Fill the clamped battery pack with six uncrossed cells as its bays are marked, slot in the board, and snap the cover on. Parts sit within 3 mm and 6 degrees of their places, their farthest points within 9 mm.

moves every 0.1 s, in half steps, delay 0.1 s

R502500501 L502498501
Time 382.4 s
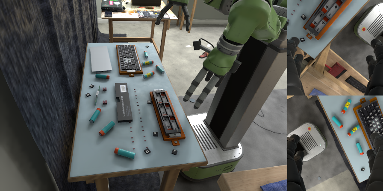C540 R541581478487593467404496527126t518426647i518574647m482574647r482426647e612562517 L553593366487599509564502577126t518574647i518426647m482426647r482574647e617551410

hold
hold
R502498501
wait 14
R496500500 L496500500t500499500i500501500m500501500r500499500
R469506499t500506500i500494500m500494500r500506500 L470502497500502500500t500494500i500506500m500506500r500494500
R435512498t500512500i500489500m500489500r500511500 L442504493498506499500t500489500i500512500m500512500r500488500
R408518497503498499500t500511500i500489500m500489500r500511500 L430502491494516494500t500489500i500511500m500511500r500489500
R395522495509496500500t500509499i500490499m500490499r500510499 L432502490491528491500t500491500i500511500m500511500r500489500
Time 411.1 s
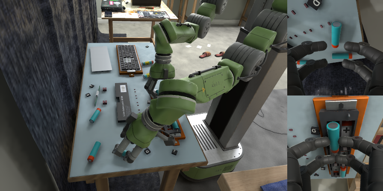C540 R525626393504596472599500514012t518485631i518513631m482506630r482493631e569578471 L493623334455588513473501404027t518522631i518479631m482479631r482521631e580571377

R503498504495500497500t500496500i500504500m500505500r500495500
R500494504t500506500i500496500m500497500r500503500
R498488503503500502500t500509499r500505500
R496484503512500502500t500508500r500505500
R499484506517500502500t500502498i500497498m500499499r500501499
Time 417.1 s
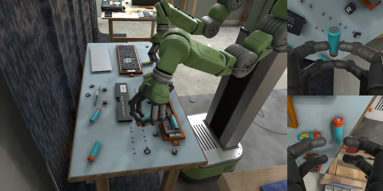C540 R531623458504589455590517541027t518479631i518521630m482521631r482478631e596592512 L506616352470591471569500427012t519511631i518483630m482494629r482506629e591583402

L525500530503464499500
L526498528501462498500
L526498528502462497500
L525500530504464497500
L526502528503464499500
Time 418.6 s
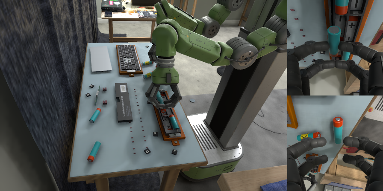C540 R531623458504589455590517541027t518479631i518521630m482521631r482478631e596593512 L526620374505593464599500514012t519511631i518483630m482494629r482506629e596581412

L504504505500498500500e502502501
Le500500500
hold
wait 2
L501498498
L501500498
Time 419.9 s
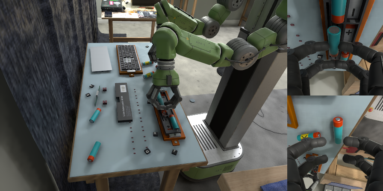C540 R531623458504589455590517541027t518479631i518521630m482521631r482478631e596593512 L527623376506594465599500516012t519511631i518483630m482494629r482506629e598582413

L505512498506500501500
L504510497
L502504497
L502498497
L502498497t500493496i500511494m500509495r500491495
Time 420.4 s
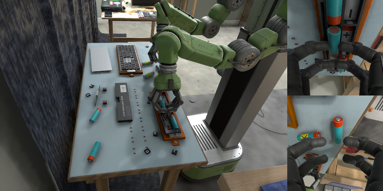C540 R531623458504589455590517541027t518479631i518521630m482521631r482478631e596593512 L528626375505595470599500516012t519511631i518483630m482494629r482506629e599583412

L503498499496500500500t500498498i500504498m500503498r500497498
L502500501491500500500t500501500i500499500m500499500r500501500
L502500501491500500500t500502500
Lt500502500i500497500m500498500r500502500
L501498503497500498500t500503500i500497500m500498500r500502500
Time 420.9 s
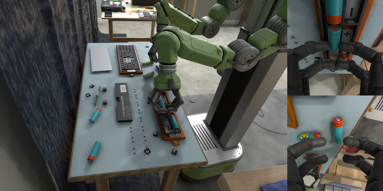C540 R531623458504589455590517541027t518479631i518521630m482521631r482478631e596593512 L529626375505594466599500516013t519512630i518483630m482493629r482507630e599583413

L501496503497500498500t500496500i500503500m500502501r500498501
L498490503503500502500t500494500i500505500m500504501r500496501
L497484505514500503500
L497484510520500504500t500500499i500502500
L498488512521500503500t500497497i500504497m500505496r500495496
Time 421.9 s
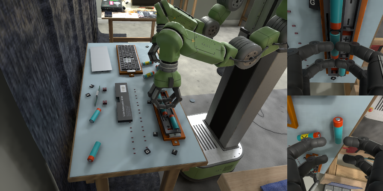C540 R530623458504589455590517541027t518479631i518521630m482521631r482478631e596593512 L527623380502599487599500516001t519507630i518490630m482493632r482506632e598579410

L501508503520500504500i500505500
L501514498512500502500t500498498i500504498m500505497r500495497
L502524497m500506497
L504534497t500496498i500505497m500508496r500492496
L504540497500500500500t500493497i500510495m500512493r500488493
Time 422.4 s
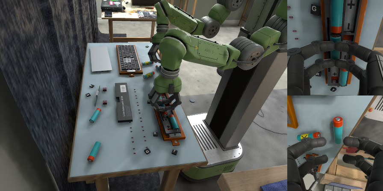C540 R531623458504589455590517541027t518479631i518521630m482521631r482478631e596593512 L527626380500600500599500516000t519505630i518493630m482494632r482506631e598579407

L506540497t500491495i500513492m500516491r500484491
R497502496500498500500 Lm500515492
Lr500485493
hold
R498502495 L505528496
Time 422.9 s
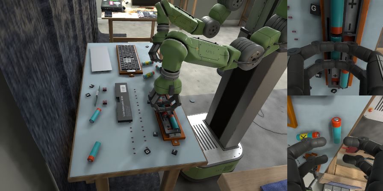C540 R531623459504589455589517541027t518479631i518521630m482521631r482478631e596593512 L527627380498600499599502516000t519504628i518493629m482495629r482505628e598580407

R501510487 L507490483500500496500t500500499i500505497m500506497r500494497
R501520478502498501500t500504500i500497500m500497500r500503500 L507450467497504496500t500513502i500490501m500490501r500510501e491480491
R503528479502496501500t500506500i500495500m500495500r500505500e498504499 L502436446489516499500t500521502i500480501m500481501r500520501e484482484
R507530488500496500500m500495500r500505500e500498500 L507450433482526499500t500518503i500480502m500480501r500520502e485494482
R506526497t500503500i500495500m500495500r500505500 L509470430479530500500t500513502m500485501r500514501
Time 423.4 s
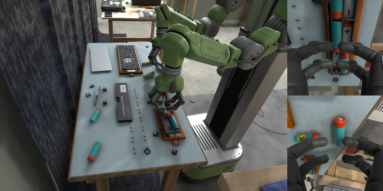C540 R531627455505590456589517543021t518482631i518519630m482519631r482481631e596594512 L527620373500600496599500510015t519516630i518485629m482487630r482513629e596577405

R504518500t500502500i500501500m500495500r500505500 L508480427478532499500r500507500
R502508501t500502500i500501500m500495500r500505500 L505488425477532501500m500497500r500503500
Rt500503500i500502500m500495500r500505500 L503492424477532504500
Rt500504500m500495500r500505500 L505492425477532505500t500499499
R502500501t500499499m500495500r500505500 L506490428478532506500
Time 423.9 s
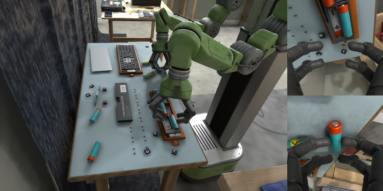C540 R532631455505589455588517544015t518486631i518517630m482512631r482488631e597594512 L528615352495597478598500481041t519529632i518473631m482472631r482527630e595581401

Rm500495500r500505500 L508490431480528507500
Rt500500499m500498500r500502500 L507490438483524506500
Rt500505499i500494498m500496497r500504497 L506494448488516505500
Rt500508496i500489494m500491493r500509493 L503496461
Rt500510495i500485492m500487491r500513491 L503496479497502501500
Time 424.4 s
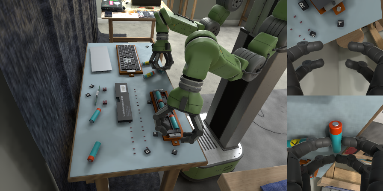C540 R532631454505589455588517544014t518488630i518517630m482507631r482493631e597594512 L529613334484593466591500459040t519528631i518472631m482472631r482528630e597585397

R502500501500498500500
hold
R501496503t500507496i500490495m500492495r500508495
R500482500t500504498i500493498m500495498r500505498
R501464494500502500500i500493497
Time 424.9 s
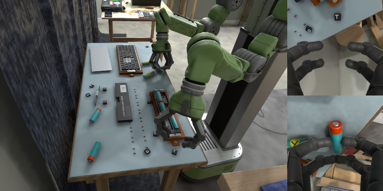C540 R532631455505589456588517544012t518489630i518517630m482506629r482494629e597594512 L530612331484592465591500458040t519528631i518472631m482472631r482528630e597584396

R503442474501504498500
R502430451504506497500
R501442423506510497500e454484463 Le500498500
R502466401506512497500t500505497i500492496m500494496r500506496
R503484392507514495500t500506496i500490495m500492495r500508495
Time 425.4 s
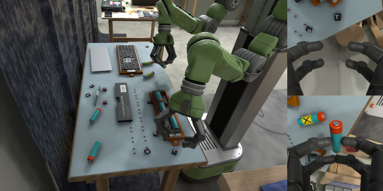C540 R532618444504591458590514540012t518489630i518517631m482506630r482494630e590590507 L530612332484592465591500458040t519528631i518472631m482472631r482528630e597584396

R502494389507514495500t500507495i500489494m500491494r500509494
R502498389506514494500t500508495i500487493m500490494r500510494
R504500390505514496500t500509495i500486493m500488493r500512493
R504500390505514496500t500509494i500485492m500488492r500512492
R503500392505514496500
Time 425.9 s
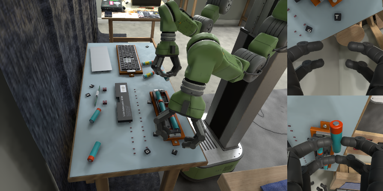C540 R532616415504593464595507529012t518489630i518517631m482506629r482494629e579585490 L530613331484592465591500458040t519528631i518472631m482472631r482528630e597584396

R501502391505514496500
R500506393506514494500
R501512402505512496500
R503520417502510497500
R501528444500506500500
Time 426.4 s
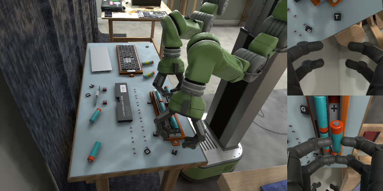C540 R532618386506595470598500518012t518489630i518517631m482506629r482494629e571573468 L530613331484592465591500458040t519528631i518472631m482472631r482528630e597584396

R499528470
R499518490
hold
Rt500508495i500487493m500490494r500510494
Rt500505497i500491496m500494497r500506497
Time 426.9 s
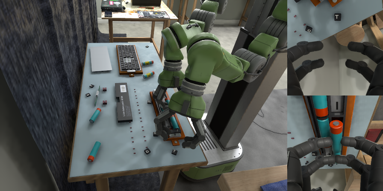C540 R532623377505595470599500516012t518489630i518517631m482506629r482494629e569570461 L530613331484592465591500458040t519528631i518472631m482472631r482528630e597584396

Rt500504498i500493497m500495498r500505498
R503502502504502500500m500495497
R505504503511502501500r500505497
R505504503511502501500
R503504502
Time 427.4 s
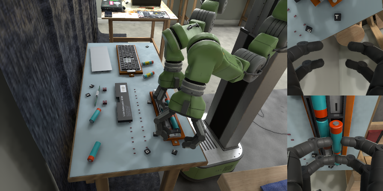C540 R532624377505596472599500515012t518489631i518517631m482506630r482494630e569569460 L530613331484592465591500458040t519528631i518472631m482472631r482528630e597584396

R503504499502500501500
R502500497
R502498497
R504498497t500503498i500495498m500496498r500504498
R502500501496500500500t500501499i500498499m500499499r500501499
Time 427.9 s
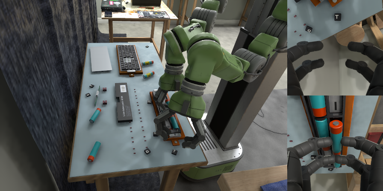C540 R533625376504597476599500514012t518489631i518517631m482506630r482494630e569567458 L530613331484592465591500458040t519528631i518472631m482472631r482528630e597584396

R500500504491500500500t500499500i500501500m500501500r500499500
R502498505492500498500t500498500m500501500r500499500
R502498505494500499500t500497500i500503500m500502500r500498500
R502498505496500500500t500495500i500505500m500507500r500493500
R502496505496500500500t500504501i500497500m500498501r500502501
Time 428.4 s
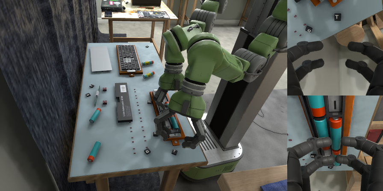C540 R533625376505596471599500514015t518487630i518518631m482508630r482492630e570570460 L530613331484592465591500458040t519528631i518472631m482472631r482528630e597584396

R501494507503500499500t500506501i500495500m500496501r500504501
R501492510512500502500t500506500m500495500r500505500
R502490513516500504500t500505500i500495500m500496500r500504500
R502492517517500502500t500504500i500495500
R500492516517500502500t500504500i500495500r500503499
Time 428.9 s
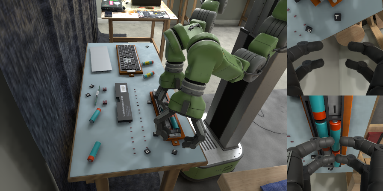C540 R533624378503597477599500514006t518492631i518514631m482507631r482493631e570568459 L530613331484592465591500458040t519528631i518472631m482472631r482528630e597584396

R500496516517500502500i500495500
R500498512517500502500i500495500
R500500509517500502500i500494500
R501504507517500502500t500501498i500498498m500496497r500504497
R502508505517500502500t500502498i500497497m500494497r500505497
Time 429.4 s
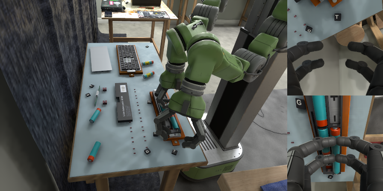C540 R532624381501600490599500514000t518496631i518509632m482506632r482493632e569562454 L530613331484592465591500458040t519528631i518472631m482472631r482528630e597584396

R503514502t500503498i500497497r500505497
R503520499
R502530501m500495497
R503538502t500503498i500494497m500493496r500507496
R503538504t500506497i500489495m500488494r500512494
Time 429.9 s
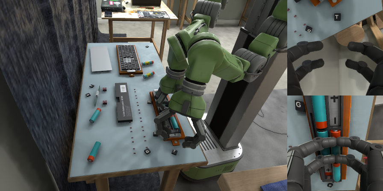C540 R532627381500600499599500514000t518496630i518509630m482505630r482494630e568558450 L530612332483592465591500458040t519528631i518472631m482472631r482528630e597584396

Rt500508496i500486493m500484492r500516492
Rr500515492
R504536505
R502528505m500485493
R491492511t500502499i500492497m500492496r500507496
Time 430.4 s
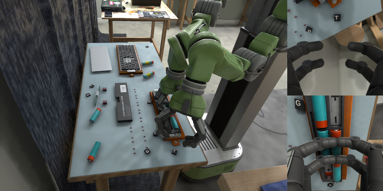C540 R532627380499600498599501515000t519497628i518509628m482506629r482495629e568557449 L530612332483592465591500458040t519528631i518472631m482472631r482528630e597584396

R475452516498504499500t500491502i500504501m500505501r500494500
R441436520486510501500t500485501i500513501m500515501r500485501
R417448530476516503500t500485501m500515501r500485501 L498494508t500497500i500503500m500503500r500497500
R406474537469520503500t500490501m500511501 L476496523t500495500i500505500m500505500r500495500
R402486537468522505500 L444500535499498502500i500505500m500505500r500495500
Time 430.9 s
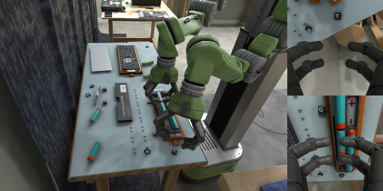C540 R523619383499600493600501510014t519485630i518515630m482514630r482486630e564559455 L529613331484592465591500458039t519528631i518472631m482472631r482527630e597584396

R400494536469520506500 L420506545501490507500t500497500i500504500m500504500r500496500
R399494533468520508500i500501500 L408506550501484510500t500502500i500501500m500501500r500499500
R401496534467520509500 L405506552502482513500t500499498i500505498m500505498r500495498
R403494535468520512500 L404504554501482514500t500499500i500501500m500501500r500499500
R411496533474518511500 L407504556501480514500t500498499i500503499m500503499r500497499
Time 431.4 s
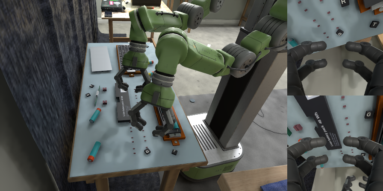C540 R496616391491593465599506489027t519478631i518521630m482521631r482479631e555567469 L511614341482592464594505466030t519524631i518478630m482478630r482522630e586580398

R422498530479514509500 L410504555501480514500t500499501i500498501m500499501r500502501
R440504522487508507500 L416506549500484512500
R460504514 L424508542500488509500
R482502508 L443506533501492507500
R497500505 L465506522m500499500
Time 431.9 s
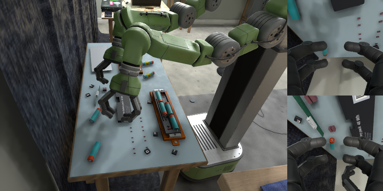C540 R474616398479585451597510476027t519478631i518521630m482521631r482479631e549568475 L484616355479590461597515483027t519522631i518479630m482479630r482521630e571572402

L484502512
hold
hold
hold
hold
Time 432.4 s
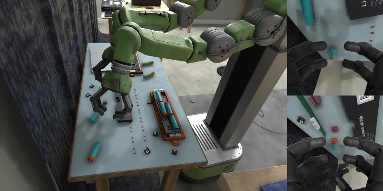C540 R473616398479585451597510476027t519478631i518521630m482521631r482479631e549568475 L479617358478590461597517484028t519522631i518478630m482478631r482522630e568570403

hold
R502498501 B502504500
B508514500
B516528500
L500504491500500500500 B523539500
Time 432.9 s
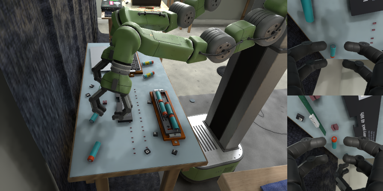C540 R473616395479584450597510476027t519478631i518521630m482521631r482479631e548567472 L478616356478589461597517484028t519522631i518478630m482478631r482522630e567570400

B526544500
L500506491 B524541500
B518531500
B509516500
hold
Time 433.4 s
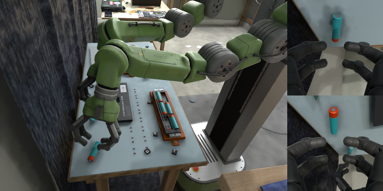C540 R466618369479585452597510476027t519478631i518521630m482521631r482479631e542567449 L472619330478590462597517484028t519522631i518478630m482478631r482522630e561570377

hold
hold
hold
hold
R499502493500500500500
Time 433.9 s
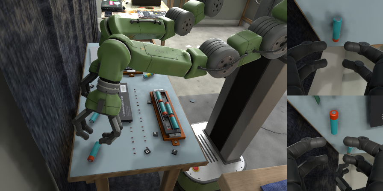C540 R467616373479584451597510476027t519478631i518521630m482521631r482479631e542567449 L473617333478589461597517484028t519522631i518478630m482478631r482522630e561570377

hold
hold
hold
R499508502 L503496504
R493524492
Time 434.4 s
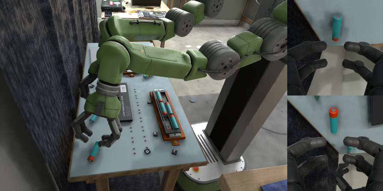C540 R466616372479584450597510476027t519478631i518521630m482521631r482479631e542568449 L473617332478589461597517484028t519522631i518478630m482478631r482522630e561570376

R489536487497502501500
R490544490t500503500i500498500m500497500r500503500
R494542494t500506500i500495500m500495500r500505500
R497534496498502504500m500495500r500505500
R500524500i500495500m500495500r500505500
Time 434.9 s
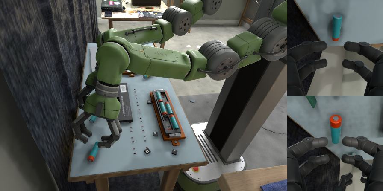C540 R463627369479584450596510475020t519483631i518519630m482518631r482482631e539566447 L472618332478589461597517484028t519522631i518478630m482478631r482522630e561570376

R501516503t500502500i500495500m500495500r500505500
Rt500502500i500495500m500495500r500505500
Rt500503500i500495500m500495500r500505500
R504498502t500499500i500500501m500495500r500505500
Rm500495500r500505500
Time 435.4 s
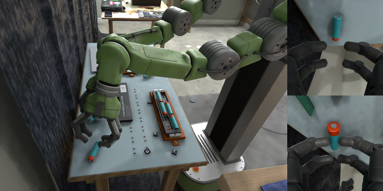C540 R463630369477583449596511475012t519485631i518513631m482512631r482488631e539566446 L472617332478589461597517484028t519522631i518478630m482478631r482522630e561570376

Ri500500499m500495500r500505500
Rt500502499i500498499m500499499r500501499
Rt500506497i500492496m500495496r500505496
Rt500509495i500487493m500490493r500510493
Rt500510495i500486492m500489493r500511493
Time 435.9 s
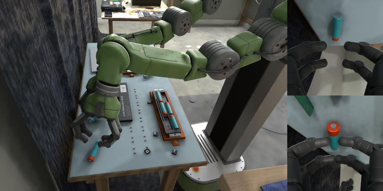C540 R463630369477583449596511475012t519485631i518513631m482506629r482494629e539566446 L472617332478589461597517484028t519522631i518478630m482478631r482522630e561570376

hold
Rt500507496i500490495m500494497r500506497
R503496504t500506497i500491496m500495498r500505498
R505482503
R509464505
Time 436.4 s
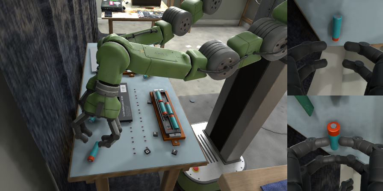C540 R463630369477583450596511475012t519485631i518513631m482506629r482494629e539566446 L472617332478589461597517484028t519522631i518478630m482478631r482522630e561570376

R522442510501496498500
R542430519502492496500
R565440527502486496500t500507496i500489494m500493496r500507496
R585462536503484495500t500508495i500488493m500492495r500508495
R595482539504482493500t500509494i500486492m500490494r500510494
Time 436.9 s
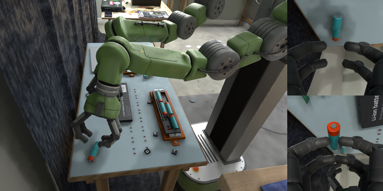C540 R474616373482584449598510481012t519485631i518513631m482506629r482494629e545571450 L472617332478589461597517484028t519522631i518478630m482478631r482522630e561570376

R599492541506480494500t500510494i500485491m500489493r500511493
R600500539506480494500t500511493i500483490m500488492r500512492
R600502539507480492500
R600500539507480492500
R600500539506482494500
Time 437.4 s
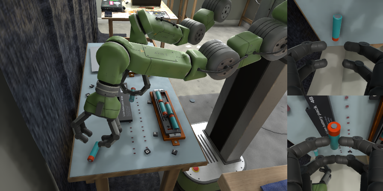C540 R500615383494587452600505498012t519485631i518513631m482506629r482494629e560581460 L472617332478589461597517484028t519522631i518478630m482478631r482522630e561570376

R599504541506482494500
R599510541506480494500
R588516535506484494500
R575524530505488496500
R553528520502492496500
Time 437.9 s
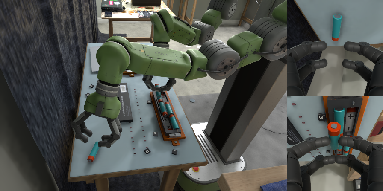C540 R525617393504589455599502513012t519485631i518513631m482506629r482494629e575586470 L472617332478589461597517484028t519522631i518478630m482478631r482522630e561570376

R530528512t499510494i500486492m500490494r500510494
R513518505501498498500t499509495i500487493m500491495r500509495
R505504503t500506497i500491496m500495498r500505498
hold
Ri500491495r500505497
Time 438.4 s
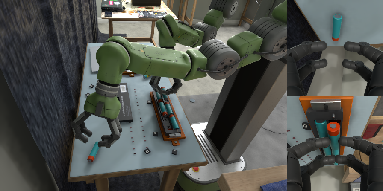C540 R530622395507590456599500516012t518485631i518513632m482506630r482494630e580588474 L472617332478589461597517484028t519522631i518478630m482478631r482522630e561570376

hold
hold
R503500499
hold
hold
R502498501
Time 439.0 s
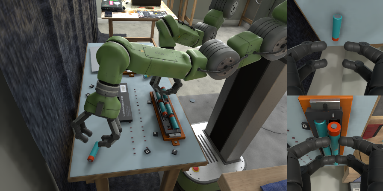C540 R531622395507590456599500516012t519485631i518513632m482506630r482494630e580588474 L472617332478589461597517484028t519522631i518478630m482478631r482522630e561570376

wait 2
R503500499504498502500
R503504499506496501500
R503506499506496501500
R503508499504498500500
R503506499
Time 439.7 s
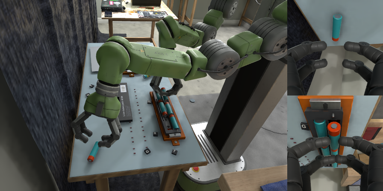C540 R531623395507591460598500518012t519485631i518513632m482506630r482494630e579588472 L472617332478589461597517484028t519522631i518478630m482478631r482522630e561570376

R502504496
R502500496
R502500496t500504498i500493496m500496498r500504498
R503500499496500500500t500501499i500498499m500499499r500501499
R503500504491500500500t500499500i500501500m500501500r500499500
